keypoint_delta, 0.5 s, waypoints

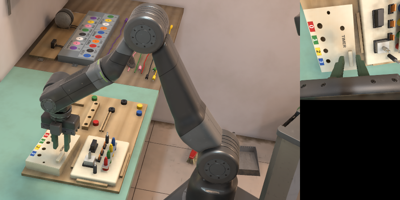R -199 1019 1215, 0 100 0, 97 0 -26, 27. Base. Camera 1107, 5 56 83, 100 -8 0

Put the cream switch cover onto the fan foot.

R502528501498500500498501500 B500500500
